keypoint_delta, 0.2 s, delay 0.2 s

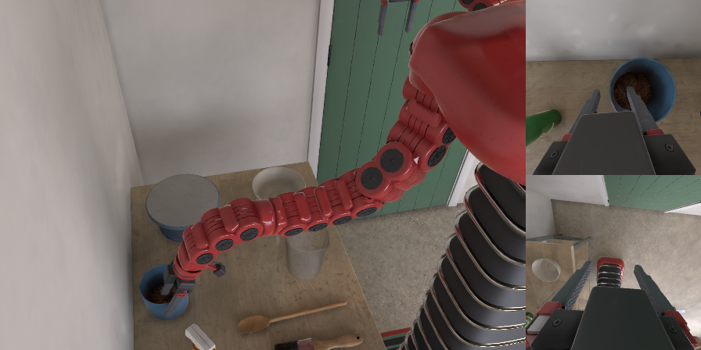R 407 735 1418, 0 100 0, 98 0 21, 80. L -243 1076 665, -43 90 -6, -26 -6 96, 50. Camera 2047, 0 69 72, 100 0 0

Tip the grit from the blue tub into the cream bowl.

R500500500500500500500500500 L492533497497499501497500501
